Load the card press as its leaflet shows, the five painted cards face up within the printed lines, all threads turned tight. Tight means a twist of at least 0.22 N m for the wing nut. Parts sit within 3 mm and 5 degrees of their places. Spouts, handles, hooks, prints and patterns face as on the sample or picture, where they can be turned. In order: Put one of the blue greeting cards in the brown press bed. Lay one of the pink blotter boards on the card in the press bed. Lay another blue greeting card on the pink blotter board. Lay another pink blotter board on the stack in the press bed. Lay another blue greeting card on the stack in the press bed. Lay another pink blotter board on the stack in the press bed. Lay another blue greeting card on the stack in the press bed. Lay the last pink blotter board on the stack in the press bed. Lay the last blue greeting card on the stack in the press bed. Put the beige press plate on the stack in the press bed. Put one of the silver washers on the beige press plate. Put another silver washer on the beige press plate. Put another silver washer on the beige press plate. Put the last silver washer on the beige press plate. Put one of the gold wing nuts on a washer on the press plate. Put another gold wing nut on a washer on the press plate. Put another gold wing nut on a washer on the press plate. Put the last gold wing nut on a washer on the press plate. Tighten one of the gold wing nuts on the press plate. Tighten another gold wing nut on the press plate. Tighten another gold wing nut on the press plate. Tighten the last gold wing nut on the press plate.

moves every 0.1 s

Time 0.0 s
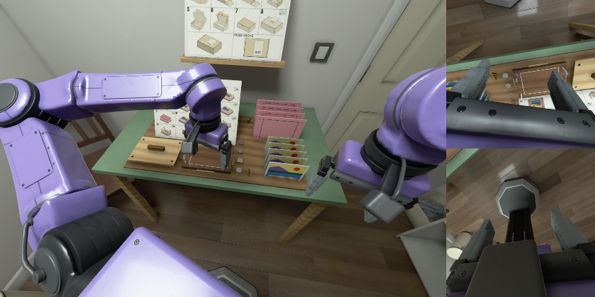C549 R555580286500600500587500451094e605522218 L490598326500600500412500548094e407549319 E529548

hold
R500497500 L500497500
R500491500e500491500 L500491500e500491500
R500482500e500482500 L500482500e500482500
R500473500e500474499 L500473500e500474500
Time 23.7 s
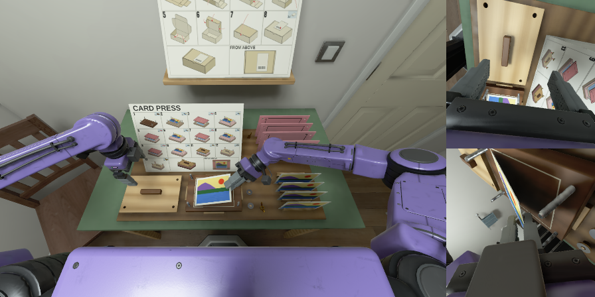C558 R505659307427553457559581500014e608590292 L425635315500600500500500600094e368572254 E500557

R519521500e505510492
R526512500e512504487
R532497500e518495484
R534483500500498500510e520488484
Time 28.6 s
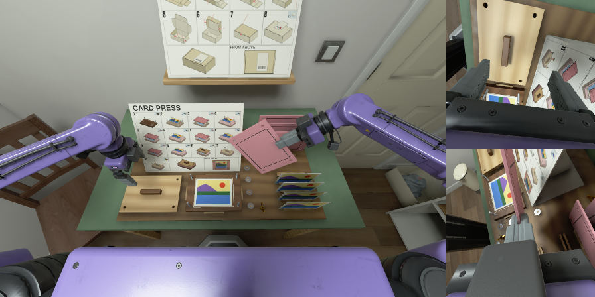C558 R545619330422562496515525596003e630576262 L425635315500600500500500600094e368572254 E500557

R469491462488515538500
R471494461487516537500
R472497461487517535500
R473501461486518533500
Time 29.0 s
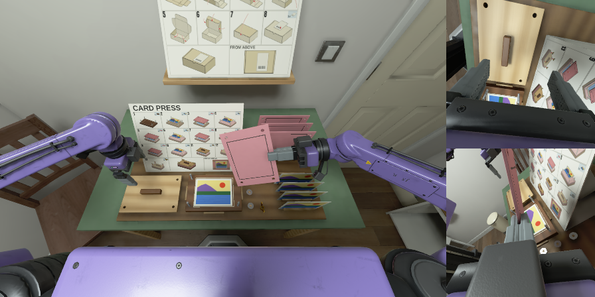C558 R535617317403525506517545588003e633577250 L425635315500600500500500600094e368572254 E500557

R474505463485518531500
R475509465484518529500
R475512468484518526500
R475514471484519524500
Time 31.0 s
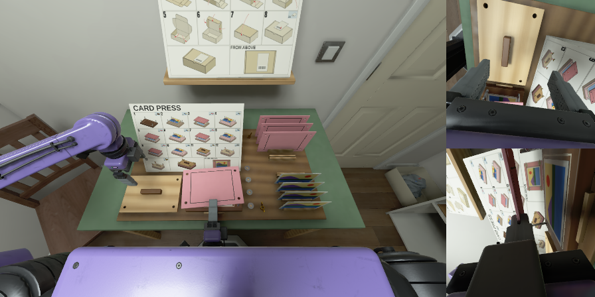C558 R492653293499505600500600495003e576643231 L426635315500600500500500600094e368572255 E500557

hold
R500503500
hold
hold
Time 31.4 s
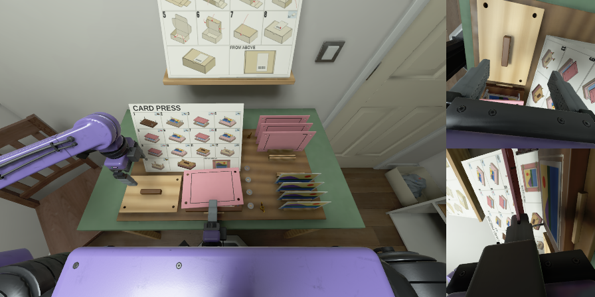C558 R491654293500505600500600495003e575644230 L425635315500600500500500600094e368572254 E500557

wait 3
R501501500500502500500
R501502500500503499500
R501505499500505499500
R501506499500504500500
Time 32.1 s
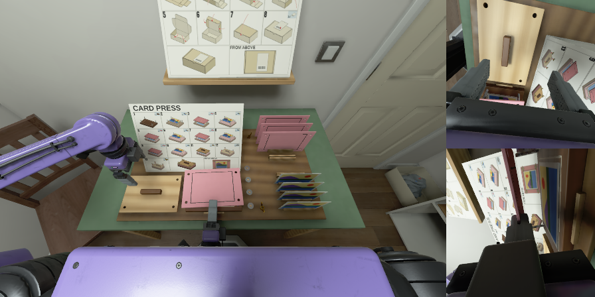C558 R491655293502505600500600495003e573644229 L425635315500600500500500600094e368572254 E500557

R501507499500503500500
R501507500
R501508500499501500500
R501509500
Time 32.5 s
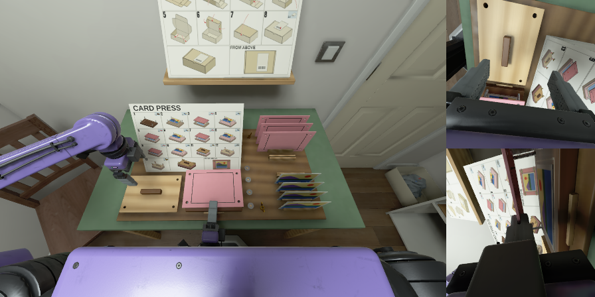C558 R492656293505503600500600497003e572644229 L425635315500600500500500600094e368572255 E500557

R501510500496501500500
R500499500500500500500
hold
hold
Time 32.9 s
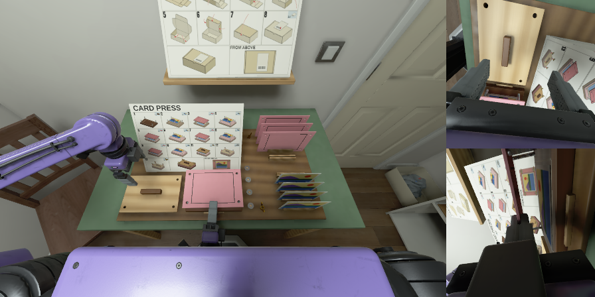C558 R492657293505502600500600498003e571644229 L425635315500600500500500600094e368572255 E500557

hold
hold
hold
R501496500
R501493500
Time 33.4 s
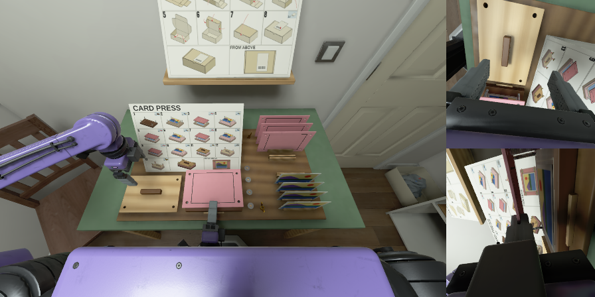C558 R492656293505503600500600497003e572644229 L425635315500600500500500600094e368572254 E500557

R501492500
R500495500
hold
hold
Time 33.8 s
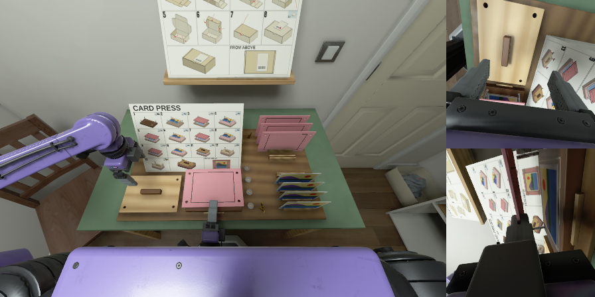C558 R492654293505503600500600497003e572644228 L425635315500600500500500600094e368572254 E500557

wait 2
R500501500
R500503500
R500505500
R500506500499500500500
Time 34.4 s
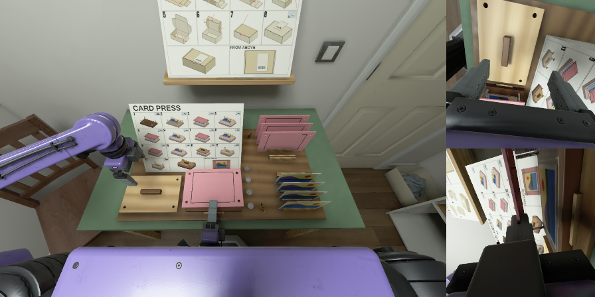C558 R492655293505503600500600497003e572644228 L425635315500600500500500600094e368572254 E500557

R500507500
R500507500
R500509500
R500510500497500500500
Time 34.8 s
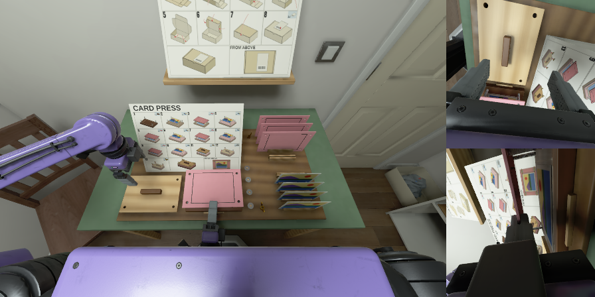C558 R492657293505502600500600498003e571644229 L425635315500600500500500600094e368572255 E500557

R500499500499500500500
hold
hold
hold
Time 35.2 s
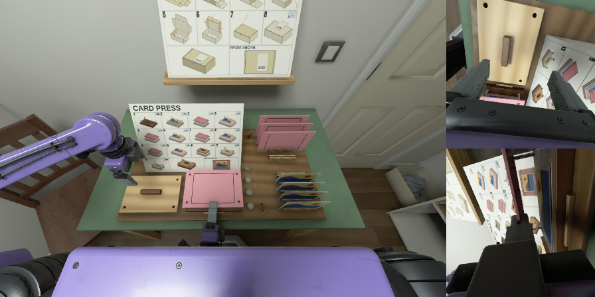C558 R492657293505503600500600497003e571644228 L425635315500600500500500600094e368572254 E500557

hold
R500500500
R500500500499500500500
R500501500498500500500
R501502500
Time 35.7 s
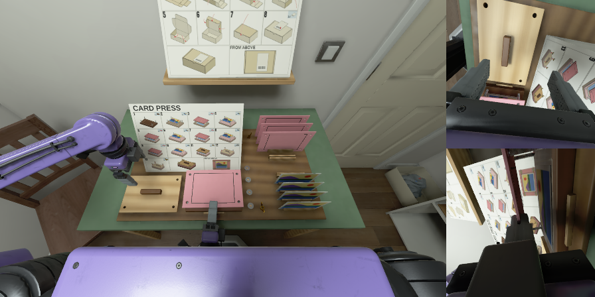C558 R492657293505504600500600496003e571644228 L425635315500600500500500600094e368572254 E500557

R501503499498500500500
R501504500
R500505500498500500500
R500507500498500500500
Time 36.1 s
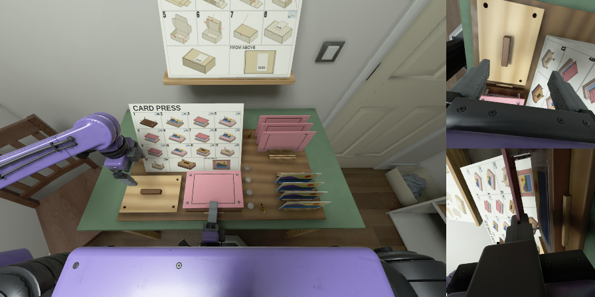C558 R492658293505506600500600494003e572644228 L425635315500600500500500600094e368572254 E500557

R500508500497500500500
R500508500
R500508500497501500500
R500508500497501500500
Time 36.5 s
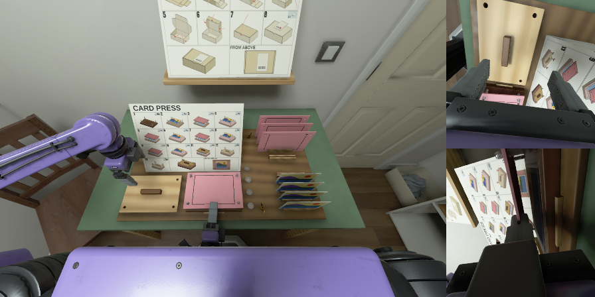C558 R492661293505509599500600491003e571644227 L425635315500600500500500600094e368572254 E500557

R500508500497500500500
R500507500497500500500
R500506500
R500505500
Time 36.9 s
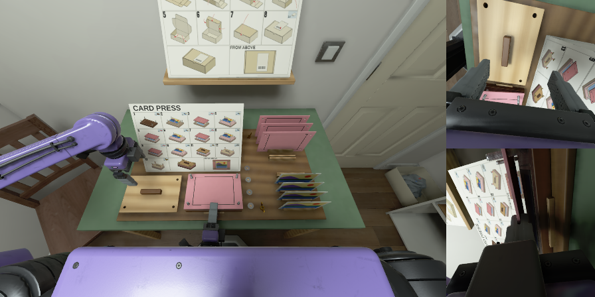C558 R492663293506513599500599487003e571644227 L425635315500600500500500600094e368572254 E500557

R500503500499500500500
hold
hold
R501500500500500500510
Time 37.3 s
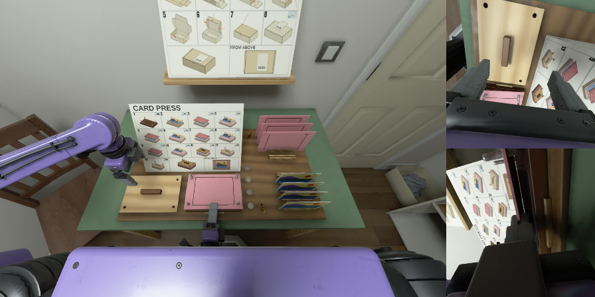C558 R492664293506513599500599486003e571644227 L425635315500600500500500600094e368572254 E500557

hold
hold
R500499497
R500499493
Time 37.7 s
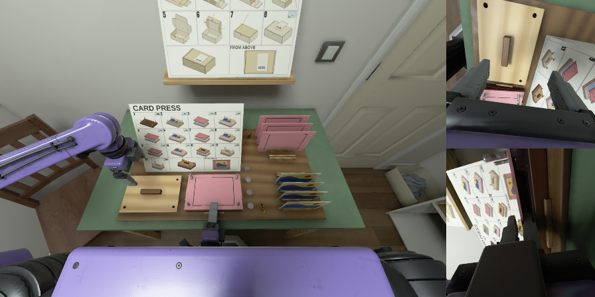C558 R492664293506513599500599487013e571644227 L425635315500600500500500600094e368572254 E500557

R500498485
R501497478501499500511
R504491480504496499500
R509483489509492498500
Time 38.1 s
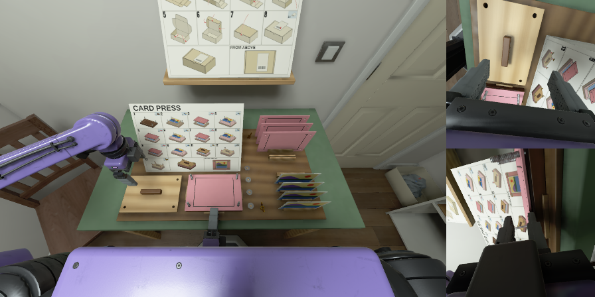C558 R493662287503511599501599489024e572643224 L425635315500600500500500600094e368572255 E500557

R516473505516486496500
R523464519522481493500
R529459525526477491500
R534459524528474489500
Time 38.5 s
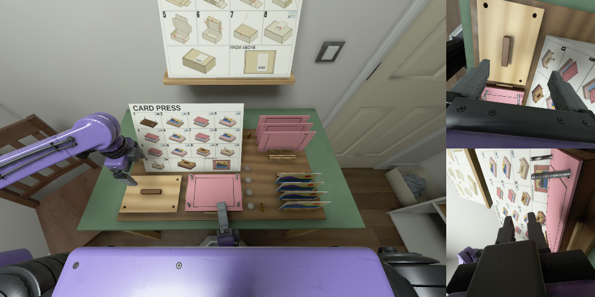C558 R500651292482488598508599514024e589640235 L425635315500600500500500600094e368572254 E500557

R538463516528473486500
R542469507527473484500
R546476497525474482500
R551484488523475480500
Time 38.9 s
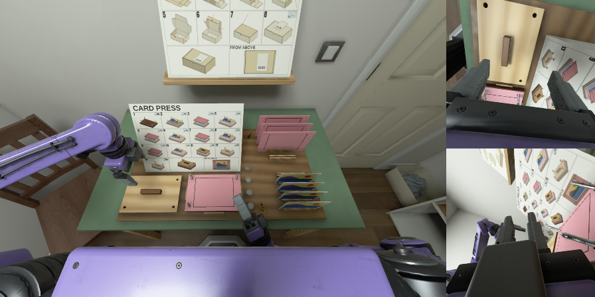C558 R514641294449467580516587546024e613623249 L425635315500600500500500600094e368572254 E500557

R555491480521476479500
R559498475518477478500
R562503472516479478500
R565507471514480478500
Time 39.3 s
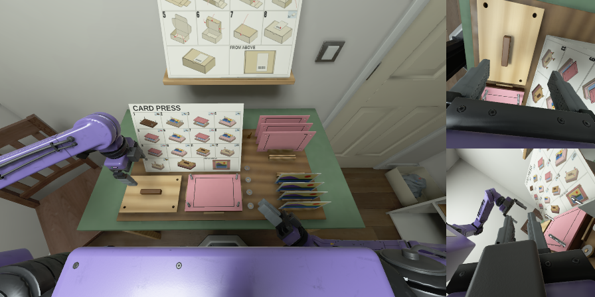C558 R533640286423469557521571567024e629597248 L425635315500600500500500600094e368572254 E500557

R568509472514482478500
R570511475513482478500
R573511479514483478500
R575511483514483478500
